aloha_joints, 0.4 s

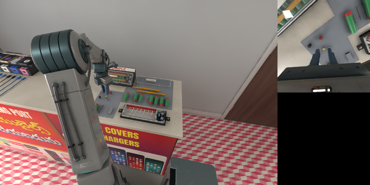R joints 54 27 -17 99 10 56 45, 263 -467 49, 0 1 -100, -87 49 0, 25. Torso joints 563. Base. Head -77 42. Camera -58 69 584, 16 -72 -68, -98 -22 0
[0.937, 0.471, -0.300, 1.722, 0.171, 0.979, 0.786, 0.22, 0.563, 0.000, 0.000, 0.000, -1.351, 0.742]

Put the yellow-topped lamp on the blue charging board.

[0.939, 0.498, -0.295, 1.751, 0.184, 0.924, 0.777, 0.17, 0.563, 0.000, 0.000, 0.000, -1.350, 0.742]
